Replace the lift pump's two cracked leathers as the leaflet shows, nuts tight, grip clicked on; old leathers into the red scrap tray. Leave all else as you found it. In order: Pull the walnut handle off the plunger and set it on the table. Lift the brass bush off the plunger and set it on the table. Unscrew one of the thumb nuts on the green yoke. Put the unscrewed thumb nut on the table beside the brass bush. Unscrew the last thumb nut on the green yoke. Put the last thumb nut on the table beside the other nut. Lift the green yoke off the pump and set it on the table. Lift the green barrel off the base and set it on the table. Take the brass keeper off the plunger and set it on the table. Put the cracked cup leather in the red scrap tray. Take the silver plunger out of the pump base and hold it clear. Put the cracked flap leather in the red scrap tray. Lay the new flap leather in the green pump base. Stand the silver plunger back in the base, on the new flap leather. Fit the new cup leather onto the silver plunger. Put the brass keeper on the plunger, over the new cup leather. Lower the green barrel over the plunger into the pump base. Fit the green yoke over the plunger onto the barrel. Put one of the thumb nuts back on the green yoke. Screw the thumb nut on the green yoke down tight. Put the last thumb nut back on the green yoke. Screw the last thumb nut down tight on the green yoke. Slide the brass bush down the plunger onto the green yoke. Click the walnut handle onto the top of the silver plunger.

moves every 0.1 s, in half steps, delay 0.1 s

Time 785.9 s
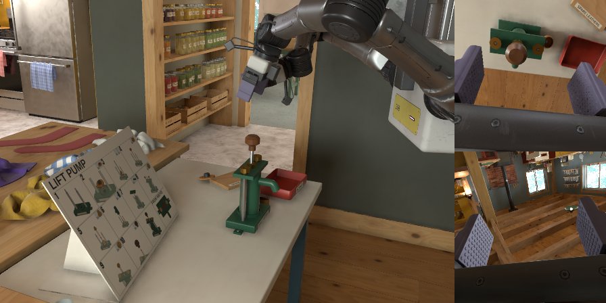C519 R517565593408534480521500402094e585524676 L517564546469594513538500592094e560505465

R500538500e502538500 L500536500e502540500
R500526500e504530499 L500526500e504534499
hold
R500502500
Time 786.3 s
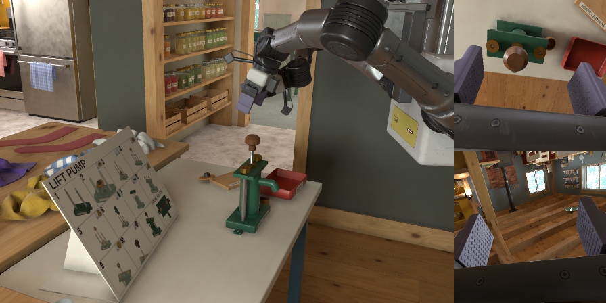C519 R517572593408534480521500402094e585532676 L517572546469594513538500592094e560513465

hold
hold
hold
R508524491500500500460 L501510494499500496464
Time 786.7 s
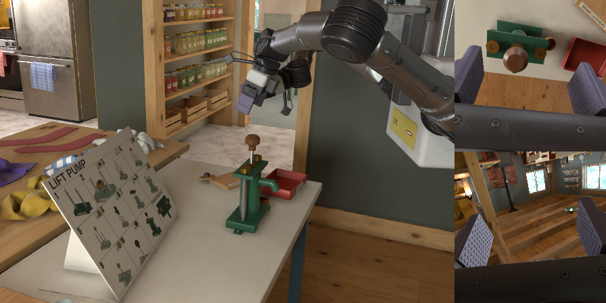C519 R517572593408534480521500402094e585532676 L517572546469594513538500592094e561513465

R517550483500500500460 L503520486496500491500
R528576469500500500460e457542478 L508532481491500482500
R535590456e444550465 L512538480489500473500
R539594442502498500460e431556444 L512542482488500469500
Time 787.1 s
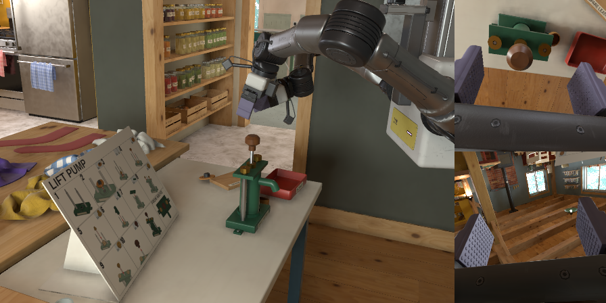C519 R520581590408534480521500402089e580537673 L518576544475596510538500592091e559515464

R541588434502498500460e428562429 L511544484487498471500
R543576423500498500465e427560415 L510540490488498475500
R543566412e428558399 L507538493491500482500
R539546402e433550383 L503540496496500491500
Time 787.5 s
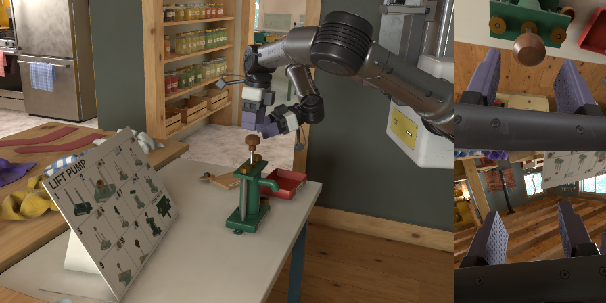C519 R529600576408534479522500403053e566549660 L520585541495600502537500593058e556521467

R533530392e441546381 L500546498
R519510392e455530382 L500544500
R503496397e468512392 L500540500
R484486424 L500530502
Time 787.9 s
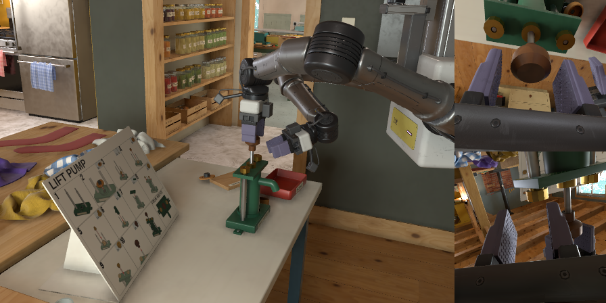C519 R535607554408534479522500403036e553559635 L521593540500600499537501593058e553525469

R474488454 L500522502
R479494482 L500512502
hold
hold
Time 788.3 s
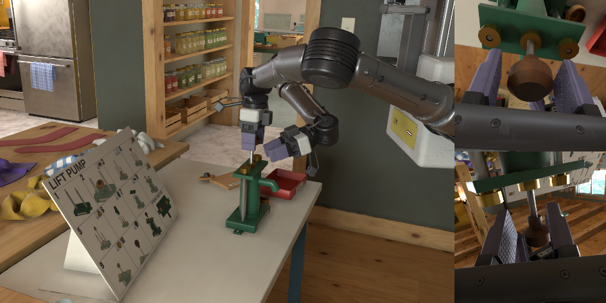C519 R531604543408534479522500403036e551558625 L521598540499600499537501593058e552528469

hold
L500500500
hold
R498502502
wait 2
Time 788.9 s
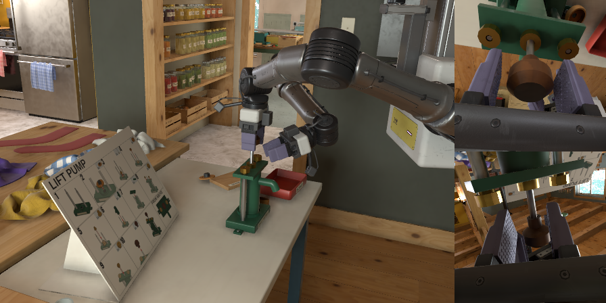C519 R531604543409534479523500403036e551558625 L521598540499600500537501593058e552528469

hold
L498500500500500498460
L498498500500500498460
L498498500500500500460
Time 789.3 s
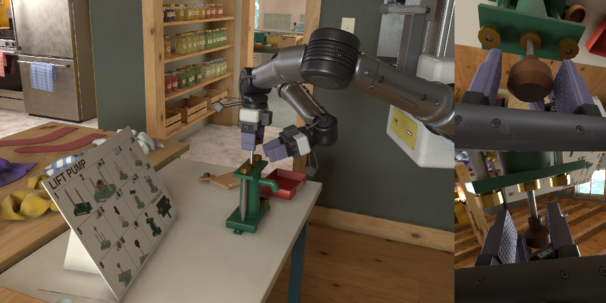C519 R531605543409534479523500403036e551558625 L520598540500600500537500593058e552528469

L500500500500500500460
L500500500500500500460
L500500500500500500490
L502500500500500500490
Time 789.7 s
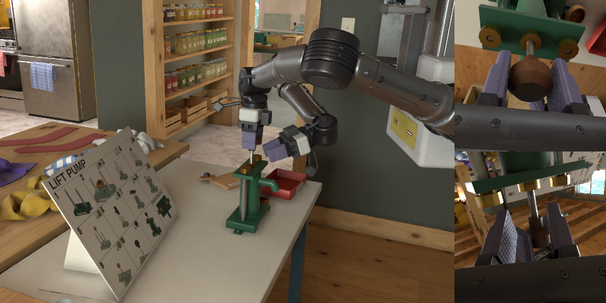C519 R531605543409534479523500403036e551558625 L520598540500600500537500593041e552528469

L500500500500500500490
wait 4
R486502497 L500490500
R471502492e500498500 L502480500
R459502490e500496500 L500480500
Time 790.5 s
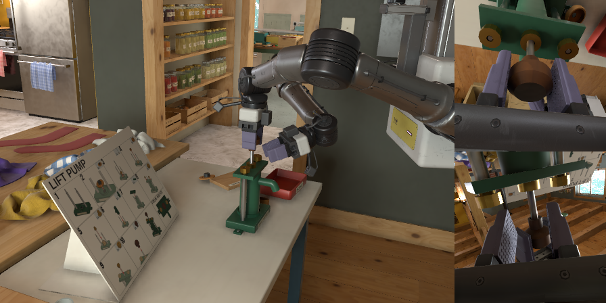C519 R530605543409534479523500403036e551559625 L520598540500600500537500593041e552528469

R459502488e499496496 Le504490501
R467502492e499496496
R475502493500498500464
R480504496
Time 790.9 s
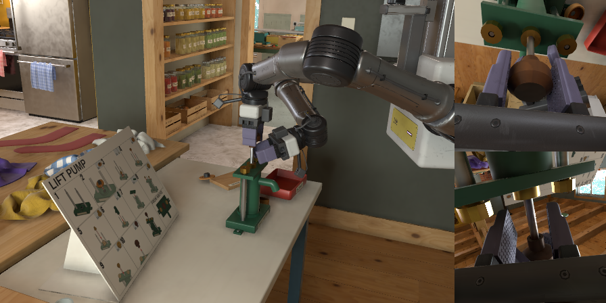C519 R522605541409534479523500403036e551558625 L520595540500600500537500593041e553526469

R486504497500500500500
hold
hold
R498500500
